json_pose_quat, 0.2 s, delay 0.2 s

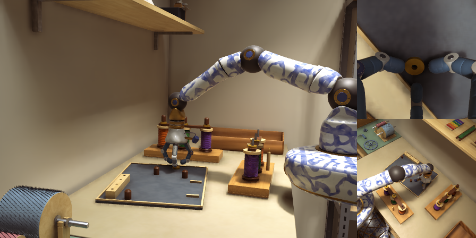R 636 -142 804, 0 0 -100, 78 63 0, 36, tips 0 -26 132, 23 13 132, -23 13 131. Base. Camera 257 1192 1189, 27 -95 -14, -96 -27 2
{"arm": {"position": [0.636, -0.142, 0.804], "rotation": [0.000, 0.429, 0.903, -0.002], "gripper": 0.036, "thumb": [0.000, -0.026, 0.132], "index": [0.023, 0.013, 0.132], "middle": [-0.023, 0.013, 0.131]}, "base": [0.000, 0.000, 0.000]}

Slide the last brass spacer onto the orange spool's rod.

{"arm": {"position": [0.635, -0.141, 0.785], "gripper": 0.028, "thumb": [0.000, -0.021, 0.131], "index": [0.016, 0.009, 0.129], "middle": [-0.016, 0.009, 0.129]}}
